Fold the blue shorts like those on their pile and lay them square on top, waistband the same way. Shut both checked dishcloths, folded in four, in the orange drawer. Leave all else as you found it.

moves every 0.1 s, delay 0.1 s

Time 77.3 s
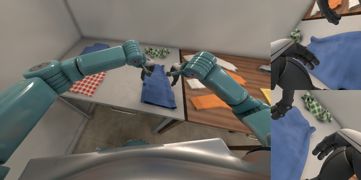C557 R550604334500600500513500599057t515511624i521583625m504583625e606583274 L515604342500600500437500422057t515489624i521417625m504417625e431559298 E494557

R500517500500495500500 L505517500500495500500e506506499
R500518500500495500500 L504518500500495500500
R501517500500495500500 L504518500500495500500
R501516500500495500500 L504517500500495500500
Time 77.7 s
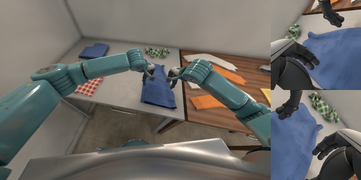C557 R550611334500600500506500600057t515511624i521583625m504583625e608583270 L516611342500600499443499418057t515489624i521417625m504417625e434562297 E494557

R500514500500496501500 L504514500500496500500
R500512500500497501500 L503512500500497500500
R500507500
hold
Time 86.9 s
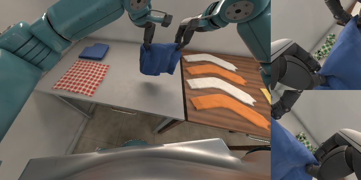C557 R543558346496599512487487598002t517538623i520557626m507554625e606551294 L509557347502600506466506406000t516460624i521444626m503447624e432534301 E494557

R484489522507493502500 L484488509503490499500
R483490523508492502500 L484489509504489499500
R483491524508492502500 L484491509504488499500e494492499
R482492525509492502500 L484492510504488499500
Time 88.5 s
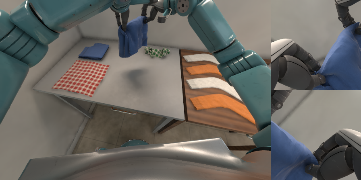C557 R507549390467582547449443564002t519539623i520558626m506555625e581556307 L483549367496596528535528411000t516460623i521444626m503447624e429530301 E494557

R479500522508492502500 L489500512504489499500
R479500521508492502500t502533482i499472486m503487493 L490500512504489499500
R480501520507493502500t502534482 L491500511503489499500
R481500518507494502500 L491500511503490499500
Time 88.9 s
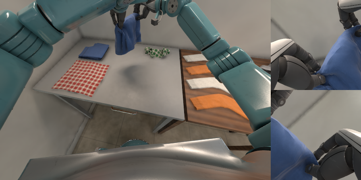C557 R498549400459575552444435551001t519540623i521558626m504553625e571554310 L478549372493594533550532419000t516460623i521444626m503447624e432530301 E494557

R482500517507494502500m499487493 L492500510503491499500e507496500
R484500516507495502500 L493500509503492500500
R485500514506495501500 L493499509503493500500
R487500512505496501500i498471486 L494500508502494499500
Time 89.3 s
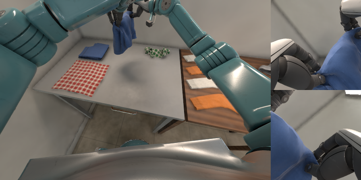C557 R490549407453569555442429540000t520540623i521559626m501551625e559551312 L474549376489593535560534428000t516460623i521444626m503447624e436529301 E494557

R489500511505496501500 L495500507502494499500
R491500510504497500500 L496500506502495500500
R492501507503498500500 L497500504501496500500
R494501504502498500500 L498500503
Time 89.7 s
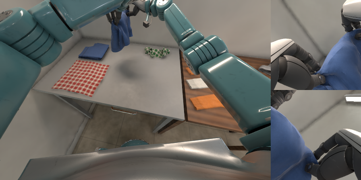C557 R485549411449565556441426532000t520540623i521559627m501551625e547545312 L472549380487592537566536434000t516459623i521444626m503447624e438529301 E494557

R497501503i498470485 L499500502501499500500
R499500501501500500500 L500500501501499500500
hold
hold
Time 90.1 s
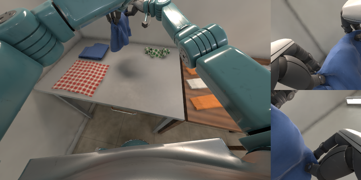C557 R484549412448564556441425530000t521540623i522559627m501551625e545542312 L472549380487592537567536435000t516459623i521444626m503447624e439529301 E494557

Rm503489494 L500499499
hold
hold
R500502501e497497501 L500502500
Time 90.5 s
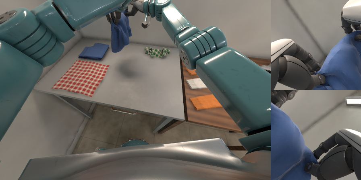C557 R484549412448564556441425530000t521540623i522559627m502550625e545542312 L472549380487592537567536435000t516459623i521444626m503447624e439529301 E494557

R499509501e499509502 L500509501e502521504
R499518501499500500500e502527504 L500518502499500500500e505540506
R500527502e503540505 L500526502e506549507
R501523502e503540505 L500523501e504543506
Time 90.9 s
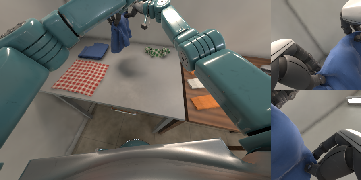C557 R484552411448565556441426531000t521540623i522559627m502550625e545548312 L472551379487592536567535435000t516459623i521444626m503447624e441540302 E494557

R500518500e503536505 L500518500e504536506
R500515500e503534505 L500515499e504532506
R500518500e503536505 L501517500e505535506
R500518500e502537505 L500519500e508539505
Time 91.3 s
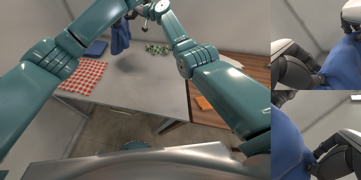C557 R484552408448565556441426531000t521540623i522559627m502550625e547555310 L472551376487592537567535435000t516459623i521444626m503447624e443547300 E494557

R501513499e502535505 L500514498e511539505
R501503498501500500500e500523504 Le513529502
L500499498501500500500
hold
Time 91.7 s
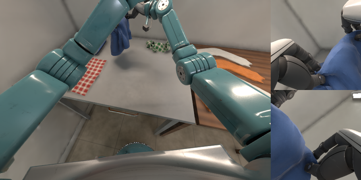C557 R485549404448565556441426531000t521540623i522559627m502550625e547558308 L473548372487592537567535435000t516459623i521444626m503447624e447551298 E494557

R499500499
hold
hold
hold
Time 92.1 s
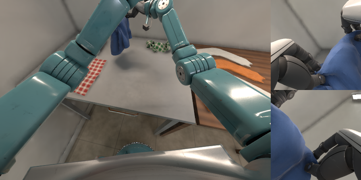C557 R485549404448564556441426531000t521540623i522559627m502550625e547558308 L473548372487592537567536435000t516459623i521444626m503447624e447551298 E494557

hold
hold
hold
hold
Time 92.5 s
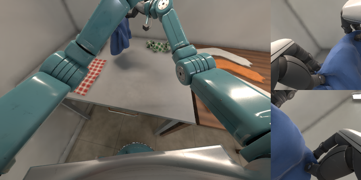C557 R485549404448564556441426530000t521540623i522559627m502550625e547558308 L473548372487592537567536435000t516459623i521444626m503447624e447551298 E494557

hold
hold
hold
hold
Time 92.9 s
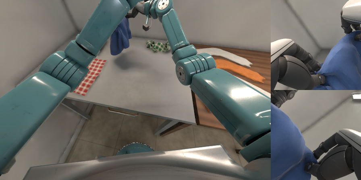C557 R485549404448564556441426530000t521540623i522559627m502550625e547558308 L473548372487592537567536435000t516459623i521444626m503447624e447551298 E494557

B502502501
B507509503
B515517506
B523526509
B530533512
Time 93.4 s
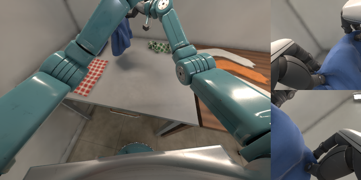C557 R485548404448564556441425530000t521540623i522559627m502550625e547558308 L473548372487592537567536435000t516459623i521444626m503447624e447551298 E494557

B535540514
B539544516
B541547517
B542548518
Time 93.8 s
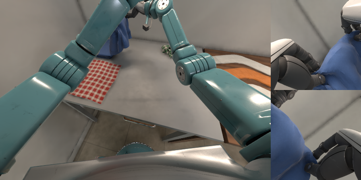C557 R485549404448564556441426530000t521540623i522559627m502550625e544558310 L473548372487592537567536435000t516459623i521444626m503447624e443551300 E494557

B542548517
B540545516
B537541515
B532536513
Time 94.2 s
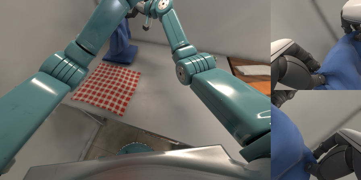C557 R485549404448565556441426531000t521540623i522559627m502550624e545558310 L473549372487592537567535435000t516459623i521444626m503447624e444551299 E494557

Lt505465481 B525529511
B518521508
B511512505
hold
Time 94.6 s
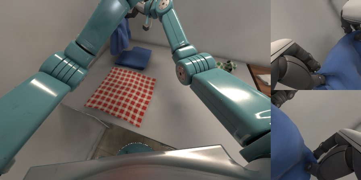C557 R485549404448565556440426531000t521540623i522559627m502550624e547558308 L473548372487592537567535435000t515459623i521444626m503447624e447551298 E494557

hold
hold
hold
hold
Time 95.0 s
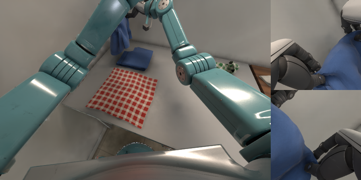C557 R485549404448564556441425530000t521540623i522559627m502550624e547558308 L473548372487592537567536435000t516459623i521444626m503447624e447551298 E494557

hold
hold
hold
L500500500 E505490
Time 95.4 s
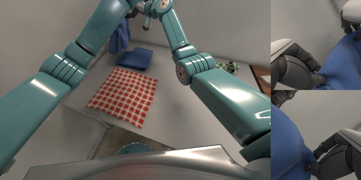C557 R485549404448564556441426530000t521540623i522559627m502550624e547558308 L473548372487592537567536435000t515459623i521444626m503447624e447551298 E494557

Rt500534482 E514471
E522454
E522455
Ri497469485m503489494
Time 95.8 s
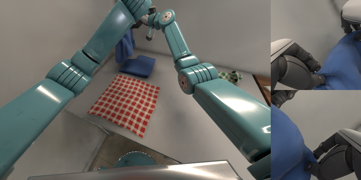C550 R495551403451564559443426534000t521541623i522559627m502550624e551560303 L481551371489592538563536431000t515459623i521444626m503447624e451553299 E498550

hold
hold
hold
hold
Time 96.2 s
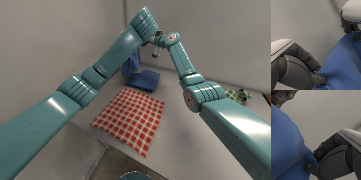C546 R501552402453564561444426536000t522541623i521560627m506549625e554561300 L486552371491592538561536429000t516459623i521444626m503447624e453555300 E500546

hold
hold
hold
hold
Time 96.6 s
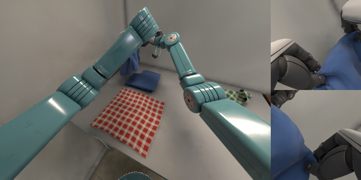C546 R501552402453564561444426536000t522541623i521560627m506549625e554561300 L486552371491592538561536429000t516459623i521444626m503447624e453555300 E500546

hold
hold
hold
hold
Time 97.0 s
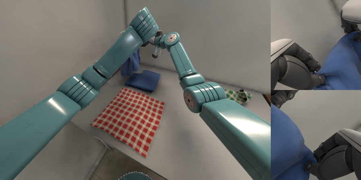C546 R501552402453564561444426536000t522541623i521560627m506549625e554561300 L486552371491592538561536429000t516459623i521444626m503447624e453555300 E500546

hold
hold
Lm502511494
hold
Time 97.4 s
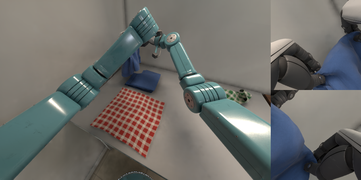C546 R501552402453564561444426536000t522541623i521560627m506549625e554561300 L486552371491592538561536429000t516459623i521444626m503447624e453555300 E500546

hold
hold
hold
hold
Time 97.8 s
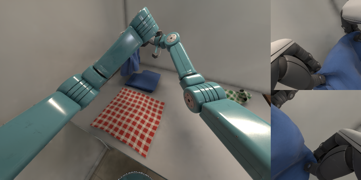C546 R501552402453564561444426536000t522541623i521560627m506549625e554561300 L486552371491592538561536429000t516459624i521444626m506447625e453555300 E500546

hold
hold
hold
hold
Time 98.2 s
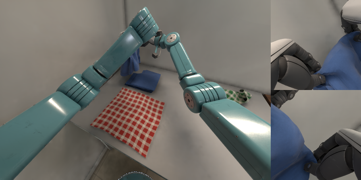C546 R501552402453564561444426536000t522541623i521560627m506549625e554561300 L486552371491592538561536429000t516459624i521444626m506447625e453555300 E500546

hold
hold
hold
hold
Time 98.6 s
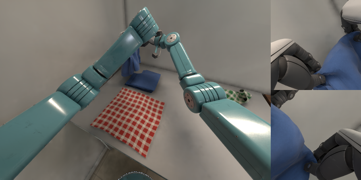C546 R501552402453564561444426536000t522541623i521560627m506549625e554561300 L486552371491592538561536429000t516459624i521444626m506447625e453555300 E500546

hold
hold
R500504501 L500504500
R501509502 L500508501500501500500e494503501
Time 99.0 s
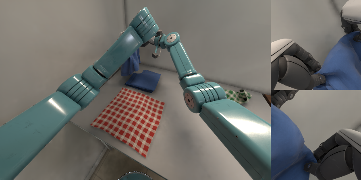C546 R501552402453564561444426536000t522541623i521560627m506550625e554562300 L486552371491592538561536429000t516459624i521444626m506447625e453555300 E500546

R501513504499500499500m499489493 L500512502499502500500e492503501
R501513504 L499513502e492504500
R501513503 L500514500499502499500e491504501
R502517502 L501516500499502499500e489503501
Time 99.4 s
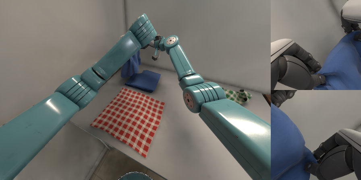C546 R502557403454565560443426536000t521541623i521559627m502549624e553562300 L486557372492592538559535427000t516459624i521444626m506447625e450557300 E500546

R503518502499500499500 L502517500500502500500e488503501
R504516500499499499500 L503517498501503500500e488504501
R506517498499498499500 L504517497501503500500e489505500
R507517497499498499500 L506517496501503500500e491504500
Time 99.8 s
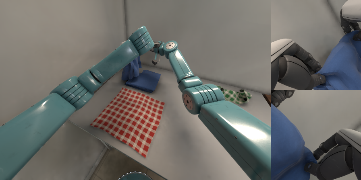C546 R503565403454567559442427537000t521541623i521559627m502549624e554564300 L487564372494592539556535425000t516459624i521444626m506447625e445558301 E500546

R509515496498498499500 L509516494501503499500e495505499
R512513495498498499500m503490494 L511514494500503499500
R513511495498498499500 L512512493500503499500
R514511494497498499500 L513511493500503499500
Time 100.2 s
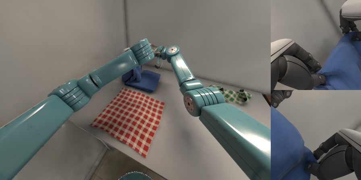C546 R506570402453568556440429536000t521541623i521559627m502549624e556566299 L490570370496592540554536424000t516459624i521444626m506447625e444560300 E500546

R515509494498498499500 L514510493501503499500
R515509494498498499500m501489494 L514509493501504500500e502502499
R514509494 L514509493501503500500e500498501
R513508495498499500500 L512508494501503499500e500498501
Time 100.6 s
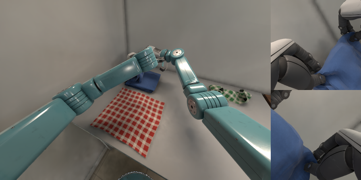C546 R513575399452571552438431537000t522541623i521560627m505549624e561570297 L497575367498591541550537421000t516459624i521444626m506447625e445562300 E500546

R511508495498499499500 L511508494e501501500
R511506495498499499500 L509506494500502500500e501500499
R509506496 L509506494500502500500e501498500
R508505497 L508505496501502500500e500497500
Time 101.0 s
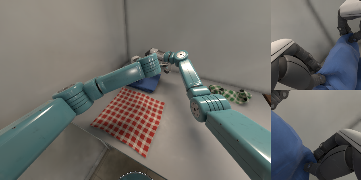C546 R517578396452573550436433538000t522541623i521559627m505549625e564572296 L501578365500591542548537420000t516459624i521444626m506447625e446562300 E500546

R505503498499500500500 L504503498
hold
hold
hold
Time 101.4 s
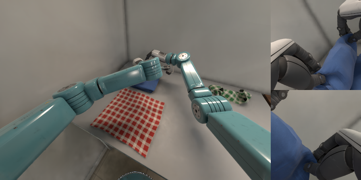C546 R519580395452573549436433538000t522541623i521559627m505549625e564573296 L503579364501590543547538420000t516459624i521444626m506447625e446562300 E500546

R503502499 L503502498
R506505498500499500500 L506504496e501497501
R508507497499499500500 L508506495500501500500e502496501
R509507496 L508506495e502496501
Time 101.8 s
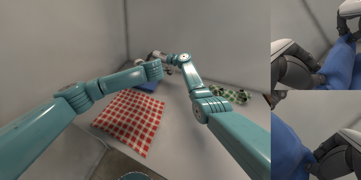C546 R520581395452573548436433538000t522541623i521559627m505549625e565573296 L505580363501590543547538420000t516459624i521444626m506447625e447561300 E500546

R510507495499499500500 L509507494500501500500e504495501
R512509495 L511508494e505493501
R513508495499499500500 L512508494500501500500e506493500
R513509494499499500500 L512509493500501500500e506492500
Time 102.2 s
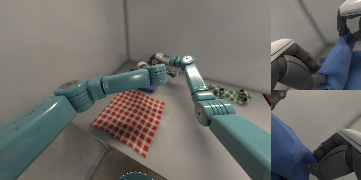C546 R525584392451574546435434538000t522541623i521559627m505549625e568576294 L509584360501590543545538419000t516459624i521444626m506447625e450558300 E500546

R513509494499499500500 L512509492501502500500e507491501
R513510494499499500500 L513509493e508492500
R513509495499498500500 L513509493e510497499
R513509495498498500500 L513509492501501500500
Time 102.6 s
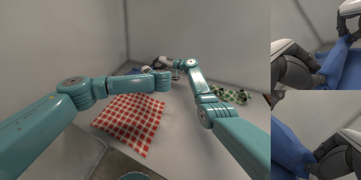C546 R530588390450574545435434537000t522541623i521559627m505549625e571578292 L514588358502590544544539419000t516459624i521444626m506447625e452556300 E500546

R513509495498498500500 L512509493501502500500
R513509494499498500500 L512508493501502500500
R512508495499498500500 L512508493
R512508495498498500500 L512507493501501500500
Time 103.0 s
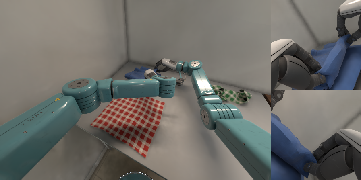C546 R536592387449575541433435536000t522540623i521559627m505549625e574578291 L520591355503589546542541419000t516459624i521444626m506447625e457557299 E500546

R511506496498498500500 L510507494501502500500
R510506496 L510507494
R508505497499499500500 L509506495501501500500
R507505497499499500500 L507504496
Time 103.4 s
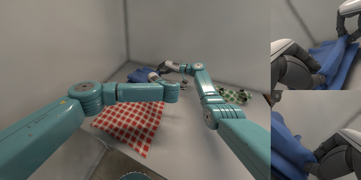C546 R540594385448576538433435536000t522540623i521559627m505549625e576578291 L524594353503588547541542419000t516459624i521444626m506447625e460559297 E500546

R505503499 L504503497500501500500
R502502500
L501501499
hold
Lt504466481
Rt497523489i498479490m499497496 Lt502477489i499517492m499504497
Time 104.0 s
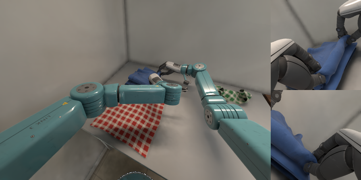C546 R541595385447576538432435536000t522540623i521559627m505549625e576578291 L525595352503588548540542419000t516459624i521444626m506447625e461560297 E500546

Rt494500498i500498497m499512500 L501499499t500500498i500498498m499491500
R501499501t493483501i501512499m499519501 Lt499518501i500485500m499485501
R501498501t493479501i504514499m500519502 Lt499522501i500484500m499483501
R500498500t494479501i502515500m500518501 L500498500t499523501i500484500m499484501
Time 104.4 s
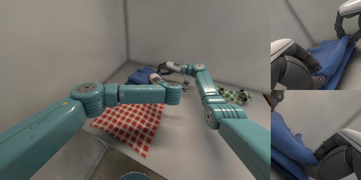C546 R541594385447576538433436536022t516529624i521567625m504565625e576577291 L525594352504588547540542419023t516471624i521433626m504433625e461559297 E500546

R500498499t498490500i501506500m500509500 L500497500t499510500i500494500m500493500
R501498499t500498500i500501500m500504500 L501497500t500502500i500499500m500498500
R501498499 L501497500t500498500i500502500m500502500
R501497499m500499500 L502497500
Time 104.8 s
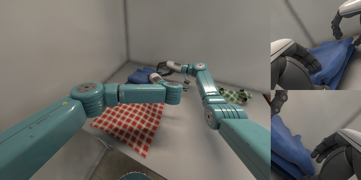C546 R541593385448576538432436536039t515520624i521573625m504573625e577578291 L525593352504588547540542419039t515480624i521427625m504427625e461559297 E500546

R502496499i500499500 L502496499
R503494499t500501500 L503495498
R504493498 L504493498
R505490497 L505490498
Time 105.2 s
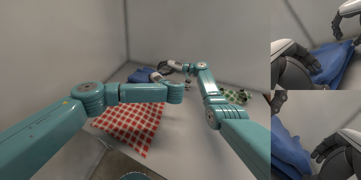C546 R543591384448576538432436536037t515521624i521573625m504573625e578578291 L526591351504588547540542419037t515479624i521427625m504428625e462558297 E500546

R506488497 L506488497
R506486497 L507486497
R506485497 L506485497
R508485494499501498500 L503486497499500500500
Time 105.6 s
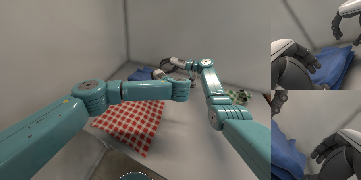C546 R545586383448576538432436536037t515521624i521572625m504573625e580577290 L529585350504588547540542419037t515479624i521427625m504428625e465555296 E500546

R510485491498503497500 L501487496497501500500e500488502
R512485488497505496500 L501486495496502500500e498482503
R514483485497506496500 L500484494496502501500e498478504
R516481483497506495500 L499483494495501501500e497477503
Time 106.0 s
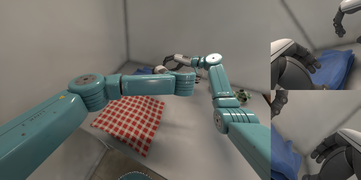C546 R550579378454580538432441543037t515521624i521572625m504573625e586580286 L529580348504590543538538416037t515479624i521427625m504428625e464549298 E500546

R517481481496506494500 L498481494494501500500e497476503
R518480479495507495500 L498479493494502500500e495475503
R519483476494508496500 L497480491493502501500e495475502
R520484475494508497500 L495481491493502502500e495475501
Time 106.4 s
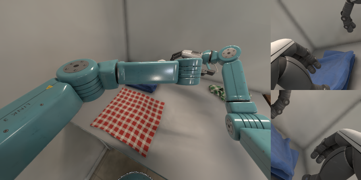C546 R559571369465586537433449554037t515521624i521572625m504573625e595580281 L528571345504594534536531412037t515479624i521427625m504428625e462538299 E500546

R521485474494508497500 L494481490493502503500e495476500
R521487473494508497500 L492483490493502504500e494476499
R520489472493508497500 L491484491493502503500e493474498
R519491472493508497500 L490485491494502503500e492476498
